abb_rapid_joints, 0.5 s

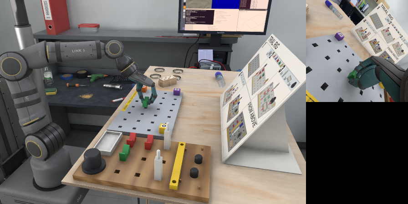R joints 10 -24 39 110 -4 57 32, 364 196 42, 0 0 -100, 100 1 0, 11, tips 12 28 104, 18 51 105, 4 52 105. Torso joints 509. Base. Camera 576 -591 438, -21 87 -44, 97 23 -1
MoveAbsJ [9.6,-23.7,38.8,109.6,-3.9,56.6,31.8], vmax, fine, tool0;
g_MoveTo 11.0;
Set_thumb [12.4,28.0,104.4];
Set_index [18.3,51.4,105.3];
Set_middle [3.8,51.9,105.1];
Set_torso [509.0];
Set_base [0.0,0.0,0.0];

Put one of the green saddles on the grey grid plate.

MoveAbsJ [8.7,-24.7,37.8,112.9,-2.9,53.4,31.0], vmax, fine, tool0;
g_MoveTo 0.0;
Set_thumb [13.1,42.9,99.5];
Set_index [17.6,42.1,102.3];
Set_middle [3.2,46.0,102.4];
